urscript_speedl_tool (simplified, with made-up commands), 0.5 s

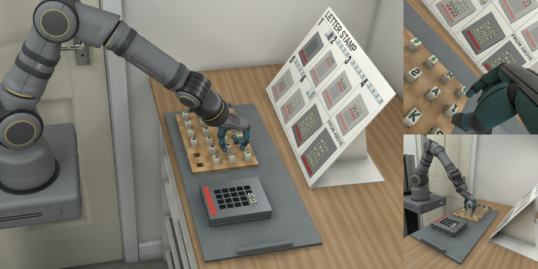R 102 849 1011, 0 100 0, 98 0 21, 18, tips 13 18 104, 13 61 106, 5 36 62. Base. Camera 913, 2 63 78, 100 -3 0

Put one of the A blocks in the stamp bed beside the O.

speedl(in_tool([0.041, -0.001, 0.010, 0.00, 0.00, 0.00]), a=5)
rq_move(196)
set_thumb([0.000, 0.000, 0.000])
set_index([0.000, 0.000, 0.000])
set_middle([0.000, 0.000, 0.000])
set_base([0.000, 0.000, 0.000])
